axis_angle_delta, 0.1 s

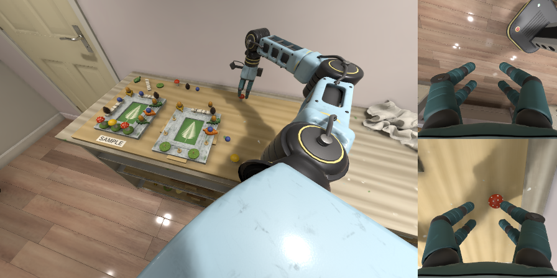R 384 -617 928, 0 2 -100, 36 -93 -1, 42, tips 18 -29 131, 19 29 131, -19 29 131, -19 -29 131. L 311 400 971, 0 0 -100, -78 -63 0, 39, tips 19 27 131, 19 -28 131, -19 -28 131, -19 28 131. Base. Head -47 53. Camera 102 -55 1343, 41 -44 -80, -73 -68 0

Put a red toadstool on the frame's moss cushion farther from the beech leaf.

right position: -0.2 -2.1 -0.9; rotation: -0.67 0.17 -0.73 1.2; gripper: 4.3; thumb: 0.0 0.0 0.0; index: 0.0 0.0 0.0; middle: 0.0 -0.1 0.1; ring: 0.0 0.0 0.0
left position: 0.0 0.0 0.0; rotation: 0.19 0.98 0.02 0.1; gripper: 3.9; thumb: 0.0 0.0 0.0; index: 0.0 0.0 0.0; middle: 0.0 0.0 0.0; ring: 0.0 0.0 0.0
